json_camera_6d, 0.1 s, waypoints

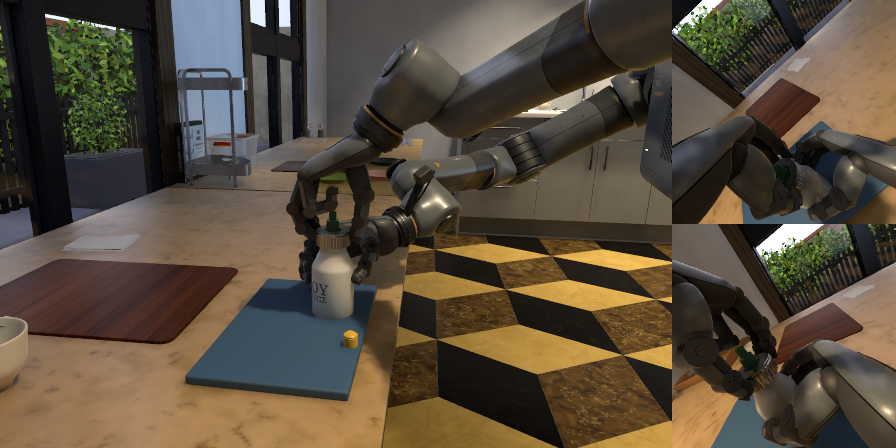R -6 66 703, -32 59 -74, -94 -9 33, 51, tips 17 10 124, 26 77 124, 6 77 124, -15 75 121. L -5 7 685, -1 97 25, 96 7 -25, 39, tips 16 -16 124, 26 -71 125, 6 -72 125, -13 -40 61. Camera 313, 0 -97 -26
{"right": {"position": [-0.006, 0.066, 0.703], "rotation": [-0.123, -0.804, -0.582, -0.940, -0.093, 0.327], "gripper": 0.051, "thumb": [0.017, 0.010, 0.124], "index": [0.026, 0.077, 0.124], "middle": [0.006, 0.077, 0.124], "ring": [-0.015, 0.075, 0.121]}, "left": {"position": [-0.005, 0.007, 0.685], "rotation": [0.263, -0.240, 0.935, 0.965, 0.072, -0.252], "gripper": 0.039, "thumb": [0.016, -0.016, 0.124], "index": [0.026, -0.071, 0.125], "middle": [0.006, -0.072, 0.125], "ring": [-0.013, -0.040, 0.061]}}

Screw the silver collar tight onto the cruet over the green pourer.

{"right": {"position": [-0.007, 0.069, 0.704], "rotation": [-0.127, -0.802, -0.583, -0.939, -0.093, 0.332], "gripper": 0.036, "thumb": [0.018, 0.039, 0.119], "index": [0.025, 0.061, 0.122], "middle": [0.006, 0.070, 0.123], "ring": [-0.015, 0.072, 0.120]}, "left": {"position": [-0.005, 0.008, 0.685], "rotation": [0.602, -0.196, 0.774, 0.799, 0.159, -0.580], "gripper": 0.024, "thumb": [0.017, -0.034, 0.121], "index": [0.025, -0.060, 0.123], "middle": [0.006, -0.063, 0.122], "ring": [-0.013, -0.041, 0.059]}}
